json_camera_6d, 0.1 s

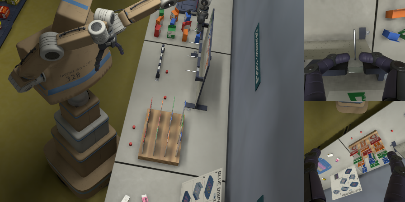R -189 -185 1570, -1 63 78, 71 -55 45, 126, tips 0 -74 146, 0 74 147. L 279 -427 2106, -7 56 82, 16 -81 57, 15, tips 0 16 130, 0 -16 131. Base. Camera 1729, 7 -57 -82
{"right": {"position": [-0.189, -0.185, 1.570], "rotation": [-0.709, -0.553, 0.439, 0.706, -0.550, 0.447], "gripper": 0.126, "thumb": [0.000, -0.074, 0.146], "index": [0.000, 0.074, 0.147]}, "left": {"position": [0.279, -0.427, 2.106], "rotation": [-0.986, -0.166, 0.032, 0.155, -0.809, 0.567], "gripper": 0.015, "thumb": [0.000, 0.016, 0.130], "index": [0.000, -0.016, 0.131]}, "base": [0.000, 0.000, 0.000]}

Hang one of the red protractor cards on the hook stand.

{"right": {"position": [-0.189, -0.184, 1.570], "rotation": [-0.709, -0.552, 0.439, 0.706, -0.550, 0.447], "gripper": 0.126, "thumb": [0.000, -0.074, 0.146], "index": [0.000, 0.074, 0.147]}, "left": {"position": [0.268, -0.439, 2.092], "rotation": [-0.985, -0.167, 0.032, 0.155, -0.809, 0.567], "gripper": 0.015, "thumb": [0.000, 0.016, 0.129], "index": [0.000, -0.015, 0.131]}, "base": [0.000, 0.000, 0.000]}
